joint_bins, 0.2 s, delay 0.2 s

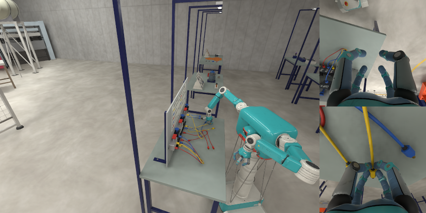R joints 58 103 -111 104 100 -47 145, 195 -588 38, -23 2 -97, -76 -64 16, 14, tips 0 -10 121, 10 0 122, 0 17 122, -16 0 122. L joints 85 82 -64 130 99 -84 13, 378 268 319, 20 -5 -98, -54 83 -15, 44, tips 0 28 123, 29 0 123, 0 -29 123, -29 0 123. Torso joints 482. Base. Camera 1036 989 1230, -11 -87 -48, -99 13 -2

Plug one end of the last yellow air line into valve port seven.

128 128 128 128 128 128 128 1 128 128 128 128 128 128 128 128 128 128 128 128 128 128 128 128 128 128 128 89 128 128 128 128 128 128 128 128 128 128 128 128 128 128 128 128
